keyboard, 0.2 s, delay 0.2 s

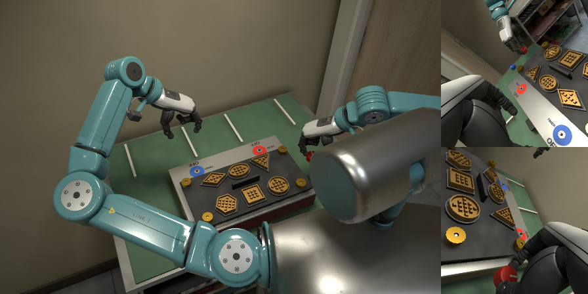R 228 732 647, 1 100 -1, -91 1 41, 12, tips 16 28 124, 15 64 125, 6 45 63. L -117 639 653, 0 100 0, -96 0 -29, 34, tips 15 -13 124, 15 -81 126, 6 -44 74. Base. Camera 1683, -2 73 68, 100 3 0

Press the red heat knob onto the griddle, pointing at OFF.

R> a39 r7 w20 q4 x12 L> x1
